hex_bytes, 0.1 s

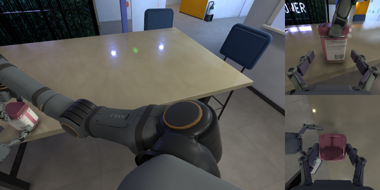R -534 434 348, -34 94 -1, -4 0 100, 81. L -540 498 308, -5 14 99, 100 0 5, 106. Camera 550, 0 70 71, 100 0 0

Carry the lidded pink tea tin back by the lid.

75389F7A380C7F77E05D3812803741800800800000
